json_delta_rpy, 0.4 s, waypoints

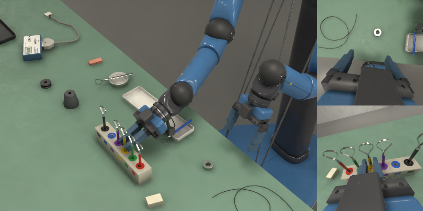R 754 71 80, 93 6 -37, 6 -100 0, 20. L 464 248 97, 39 0 -92, 0 -100 0, 94. Camera 1256 1006 1227, -40 -61 -68, -83 55 0

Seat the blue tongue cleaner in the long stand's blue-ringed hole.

{"right": {"position": {"x": -90.7, "y": -4.6, "z": 9.5}, "rotation": {"roll": -3.3, "pitch": 26.3, "yaw": 1.8}}, "left": {"position": {"x": 0.1, "y": 0.0, "z": 0.0}}}
